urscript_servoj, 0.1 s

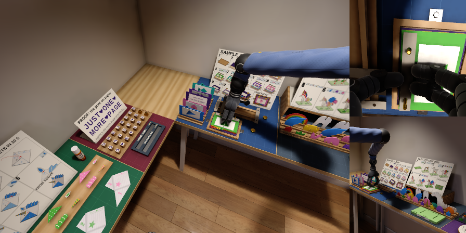R joints 90 35 -115 86 -65 1 -19, 826 -253 819, 0 0 -100, -95 32 0, 10, tips 0 -18 158, 15 15 160, -15 14 160. Torso joints 774. Base. Camera 136 1 1587, 65 6 -75, 9 -100 0
servoj([1.5697, 0.6027, -2.0134, 1.5095, -1.1331, 0.0179, -0.3307])
rq_move(238)
set_thumb([0.000, -0.018, 0.158])
set_index([0.015, 0.015, 0.160])
set_middle([-0.015, 0.014, 0.160])
set_torso([0.774])
set_base([0.000, 0.000, 0.0000])

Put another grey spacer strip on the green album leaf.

servoj([1.5654, 0.6024, -2.0138, 1.5081, -1.1289, 0.0141, -0.3321])
rq_move(240)
set_base([0.000, 0.000, 0.0001])
